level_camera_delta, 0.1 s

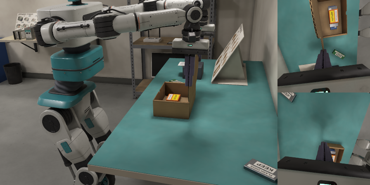R 175 392 1048, -3 100 1, -96 -3 29, 2. L 274 392 1374, -3 100 1, -96 -3 29, 2. Base. Camera 1379, -2 38 93, 100 5 0

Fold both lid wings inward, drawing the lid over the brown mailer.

R496500502500509500498 L495500501500492500498
